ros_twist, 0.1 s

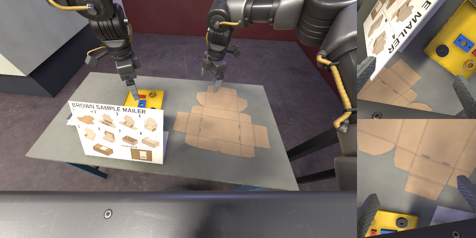R 620 -146 281, 0 0 -100, -94 -35 0, 110. L 508 173 351, 0 0 -100, 94 35 0, 110. Base. Head 0 56. Camera 122 1 699, 56 0 -83, 0 -100 0

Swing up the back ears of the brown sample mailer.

right_twist: {linear: {x: 0.000, y: -0.003, z: -0.003}, angular: {x: 0.00, y: 0.00, z: 0.00}}
right_gripper: {position: 0.110}
left_twist: {linear: {x: 0.003, y: -0.002, z: -0.003}, angular: {x: 0.00, y: 0.00, z: 0.00}}
left_gripper: {position: 0.110}
cmd_vel: {linear: {x: 0.230, y: -0.002}, angular: {z: -0.22}}
head: {pan: 0.00, tilt: 0.00}
